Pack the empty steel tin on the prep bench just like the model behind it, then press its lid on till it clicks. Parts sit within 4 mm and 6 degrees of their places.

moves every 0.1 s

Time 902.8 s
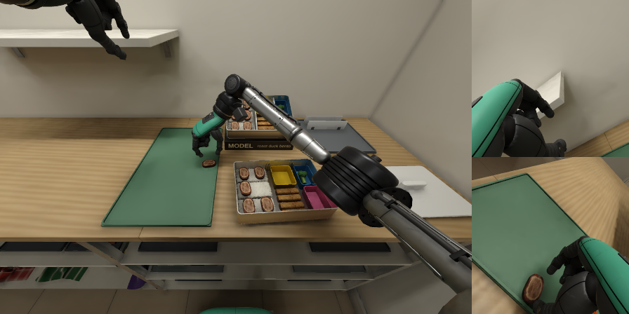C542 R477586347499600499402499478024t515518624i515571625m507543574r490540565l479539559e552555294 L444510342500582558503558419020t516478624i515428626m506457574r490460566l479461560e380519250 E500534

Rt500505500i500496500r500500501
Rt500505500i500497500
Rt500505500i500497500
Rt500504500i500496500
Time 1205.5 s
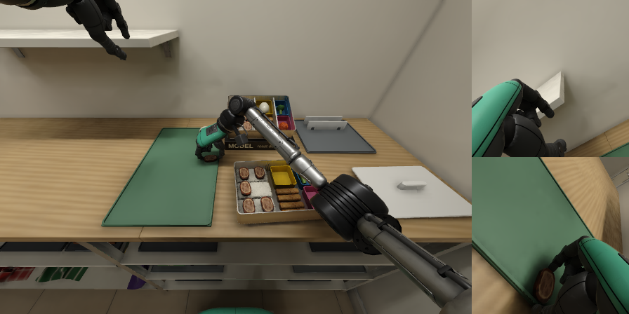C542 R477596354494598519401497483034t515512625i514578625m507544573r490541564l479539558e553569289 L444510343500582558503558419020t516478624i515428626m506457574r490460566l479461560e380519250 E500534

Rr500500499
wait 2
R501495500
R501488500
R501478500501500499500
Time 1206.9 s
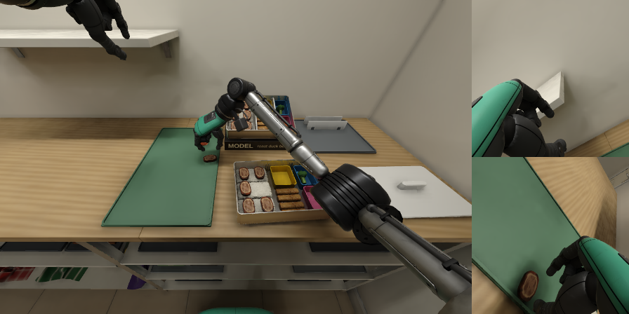C542 R477585354496598519401499483023t515519625i515569625m507544574r490540566l479539559e552564291 L444510343500582558503558419020t516478624i515428626m506457574r490460566l479461560e380519250 E500534

Rt500505500
Rt500505500i500495500
R500498500t500505500i500495500
R500495500t500505500i500495500
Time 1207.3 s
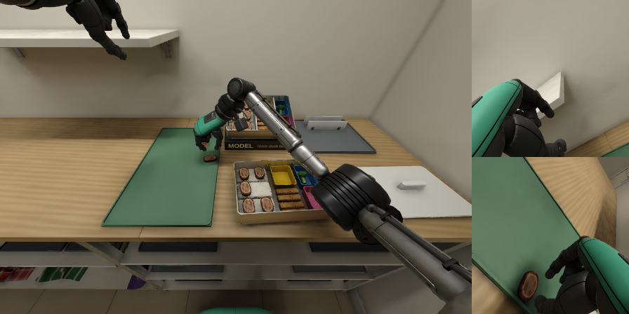C542 R477585354496598519401499483015t515524625i515564625m507544574r490541566l479539559e552564291 L444510343500582558503558419020t516478624i515428626m506457574r490460566l479461560e380519250 E500534

R500490499t500505500i501495500
R500487499t500506500i501495500
R499487500t500498500i500508500
R497492500t500491500i499515500
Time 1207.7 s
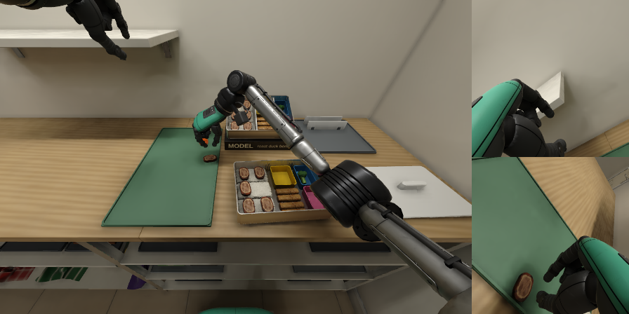C542 R477581354496598519401499483008t515529625i516560626m507544574r490541566l479539559e552562292 L444510343500582558503558419020t516478624i515428626m506457574r490460566l479461560e380519250 E500534

R496497500500499500500t500484500i499520500
Rt499482500i499519500
Rt500487500
hold
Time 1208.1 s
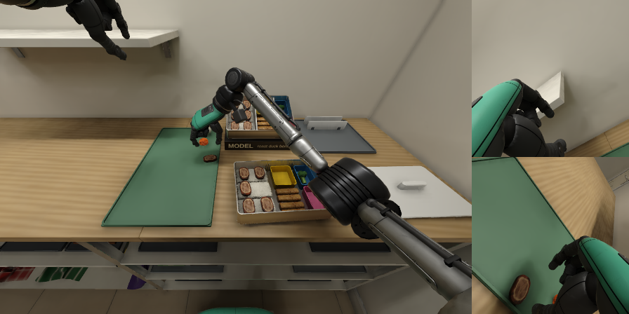C542 R476580354496598519402499482038t515511625i515583626m507544575r490541566l479539559e551561292 L444510343500582558503558419020t516478624i515428626m506457574r490460566l479461560e380519250 E500534

hold
hold
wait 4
R501501500
R502506499500500501500
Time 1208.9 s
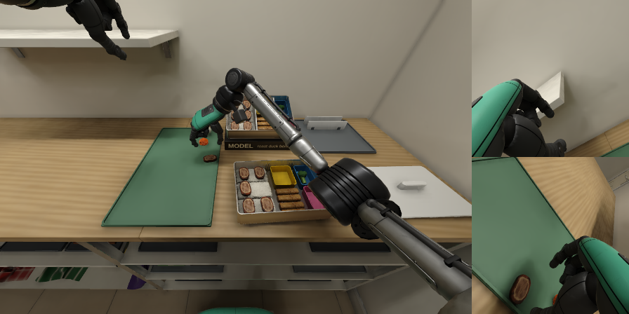C542 R476580354496598519402499482042t515508625i515585626m507544575r490541566l479539559e551561292 L444510343500582558503558419020t516478624i515428626m506457574r490460566l479461560e380519250 E500534

R504512499500500502500
R504519499
R502523500
R500525500
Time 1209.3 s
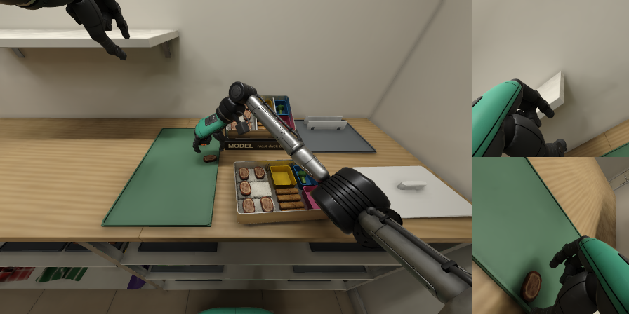C542 R477588354494598519402497482042t515508625i515585626m507544575r490541566l479539559e552565290 L444510343500582558503558419020t516478624i515428626m506457574r490460566l479461560e380519250 E500534

R500524500
R500519500
R500513500
R500506500
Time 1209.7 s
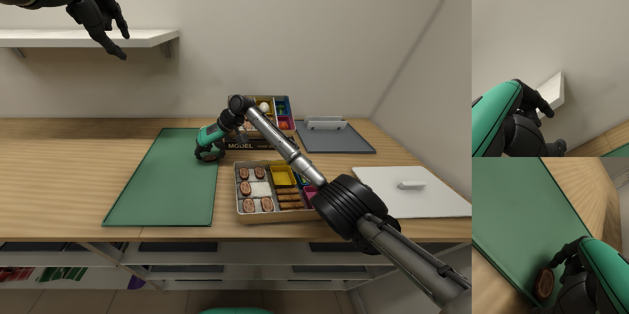C542 R477596354494598519402497482042t515508625i515585626m507544575r490541566l479539559e553569289 L444510343500582558503558419020t516478624i515428626m506457574r490460566l479461560e380519250 E500534

hold
hold
Rt500504500i501496500
hold
Ri500496500
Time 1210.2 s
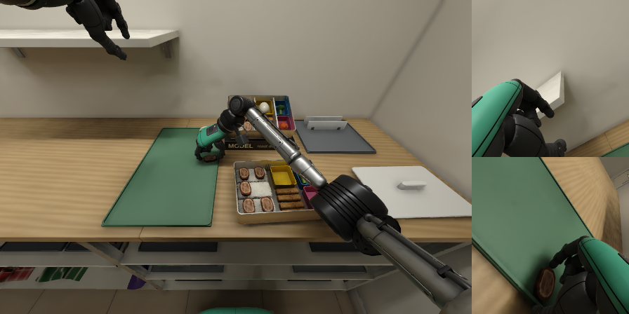C542 R477596354494598519402497482037t515511625i515583626m507544575r490541566l479539559e553569289 L444510343500582558503558419020t516478624i515428626m506457574r490460566l479461560e380519250 E500534

Rt500503500i500495500
hold
Rt499503500i500495500
Rt500503500i500495500
Rt500498500i500495500
Ri500495500
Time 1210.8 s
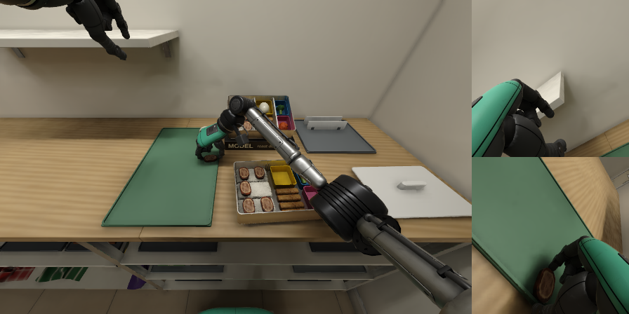C542 R477596354494598519402497482035t515512625i514579626m507544575r490541566l479539559e553569289 L444510343500582558503558419020t516478624i515428626m506457574r490460566l479461560e380519250 E500534

Rt500502500i501498500
Rm500500498r500500499l500500499
Ri501498500r500500498
Rm500500498l500500498
Rm500500498
hold
R500498499
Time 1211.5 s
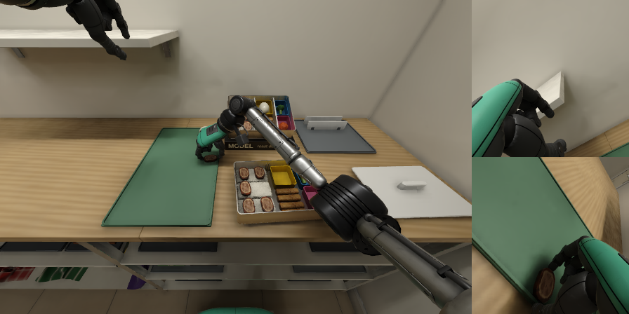C542 R477596354494598519402497482033t515513625i515579626m507544571r490540564l479539557e553569289 L444510343500582558503558419020t516478624i515428626m506457574r490460566l479461560e380519250 E500534

R500492499
R500483500500500499500i500497499
R500474500t500502499i500497499r500500499
R499471500500500499500i500497500
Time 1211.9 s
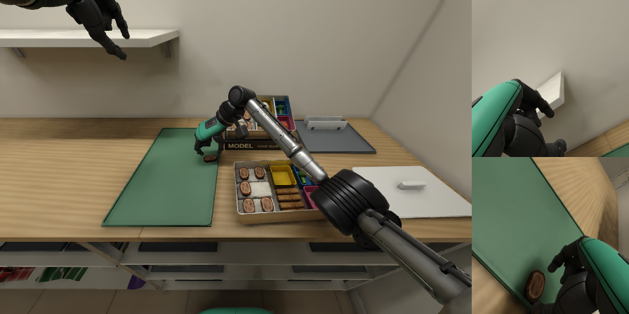C542 R477588354495598519402498482029t515516624i515576625m507544571r490540563l479539557e552566290 L444510343500582558503558419020t516478624i515428626m506457574r490460566l479461560e380519250 E500534

R500481500t500502499
R500493500t499500500i500500501m500500503r500500503l500500502
Rt500504500i500495500
Ri500494500
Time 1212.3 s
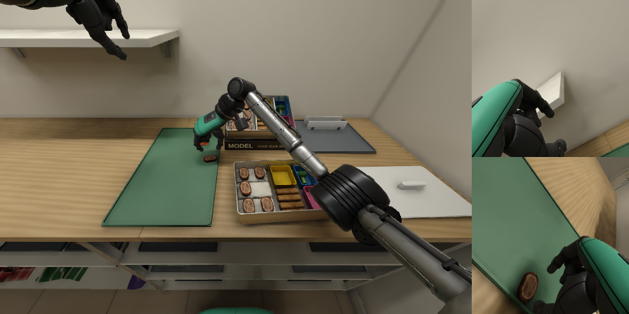C542 R477585354495598519402499482026t515518624i515573626m507544574r490540566l478539559e552564291 L444510343500582558503558419020t516478624i515428626m506457574r490460566l479461560e380519250 E500534

Rt500505500i500494499
Ri500494500
Rt500504500i500495500
Ri500496500
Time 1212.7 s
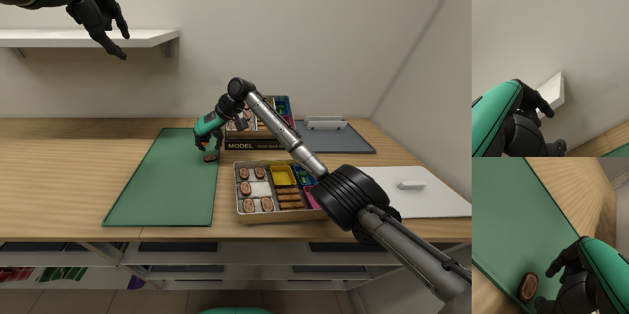C542 R477585354495598519402499482018t515522624i515566626m507544574r490540566l478539559e552564291 L444510343500582558503558419020t516478624i515428626m506457574r490460566l479461560e380519250 E500534

R500499500t500504500i500495500
R500495500t500504500i500495500
R500491500i500495500
R500488500t500504500i501494500
